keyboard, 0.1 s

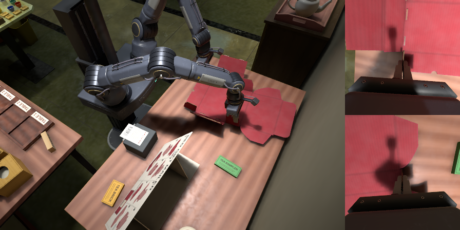R 244 899 567, 17 97 -17, -46 -8 -89, 2. L 136 884 880, 20 98 -2, -46 8 -89, 2. Base. Camera 955, -6 83 56, 100 7 0

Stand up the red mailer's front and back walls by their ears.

R> a5 r3 w4 k4 l5 L> d7 r2 s4 i3 j4
